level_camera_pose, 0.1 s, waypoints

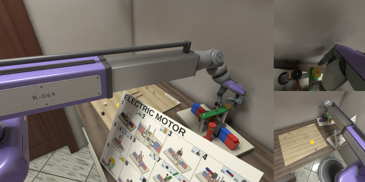R 379 451 534, -2 99 -16, 99 0 -13, 21, tips 15 20 122, 15 75 123, 6 37 87, -9 31 78, -18 32 70. Base. Camera 584, -2 57 82, 100 3 0
R595613383498599484599500487021t500500500i500500500m500500500r500500500l500500500 B500500500

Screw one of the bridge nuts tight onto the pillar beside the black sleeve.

R594613383505598483596500529022t500500499i499500500r500500499l501501501
